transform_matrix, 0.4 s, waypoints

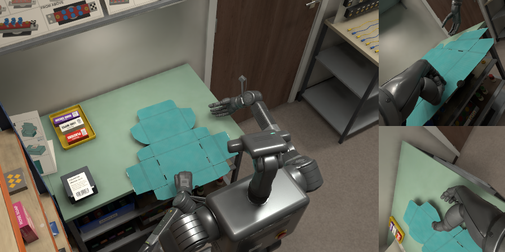R 639 -241 947, 38 89 -24, 41 -40 -82, 70, tips 15 5 124, 21 89 125, 4 90 125, -12 90 122, -28 92 108. L 364 39 864, 38 -19 -91, -81 41 -42, 0, tips 21 -44 80, 17 -48 125, 6 -43 74, -10 -40 66, -22 -39 60. Base. Camera -396 459 2360, 54 -30 -78, -47 -88 2
right matrix: 0.827 0.415 0.379 0.639 -0.210 -0.397 0.893 -0.241 0.521 -0.819 -0.241 0.947; gripper: 0.070; thumb: 0.015 0.005 0.124; index: 0.021 0.089 0.125; middle: 0.004 0.090 0.125; ring: -0.012 0.090 0.122; little: -0.028 0.092 0.108
left matrix: -0.455 -0.807 0.376 0.364 -0.890 0.412 -0.194 0.039 0.002 -0.423 -0.906 0.864; gripper: 0.000; thumb: 0.021 -0.044 0.080; index: 0.017 -0.048 0.125; middle: 0.006 -0.043 0.074; ring: -0.010 -0.040 0.066; little: -0.022 -0.039 0.060
base: 0.000 0.000 0.000

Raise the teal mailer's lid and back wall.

right matrix: 0.834 0.211 0.511 0.680 -0.455 -0.263 0.851 -0.220 0.314 -0.941 -0.123 0.940; gripper: 0.069; index: 0.021 0.090 0.125; middle: 0.004 0.089 0.125
left matrix: -0.456 -0.807 0.376 0.365 -0.890 0.412 -0.194 0.039 0.002 -0.423 -0.906 0.853; thumb: 0.022 -0.044 0.080; middle: 0.006 -0.043 0.075
